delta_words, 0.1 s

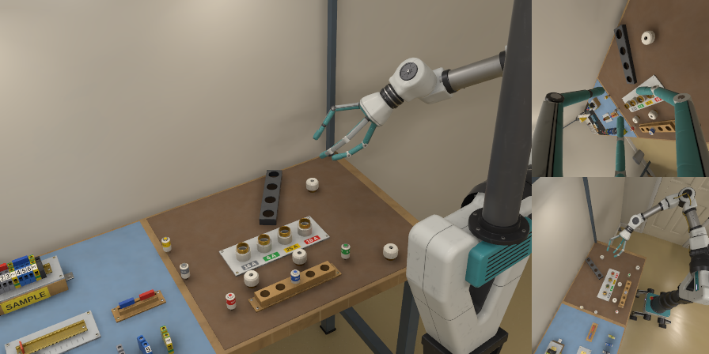R 113 874 1314, -74 67 -2, 46 49 -74, 70, tips 0 -41 199, 36 21 199, -36 21 199. Base. Camera 1090, -3 59 81, 100 5 0

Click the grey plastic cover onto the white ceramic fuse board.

R left 68 down 68 near 31 tipnear 9 cw 8 tipright 13 open 1t500500500i500500500m500500500 B500500500
